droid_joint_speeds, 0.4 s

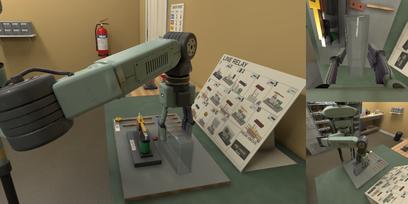R joints 44 104 -79 97 -75 99 -58, 733 57 949, 1 0 -100, 92 39 1, 60. Torso joints 618. Base. Camera 696 -510 1266, -5 93 -37, 100 5 1

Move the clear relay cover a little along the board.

[0.00, 0.00, 0.00, 0.00, 0.00, 0.00, 0.00, 0.68, 0.000, 0.000, 0.000, 0.000]
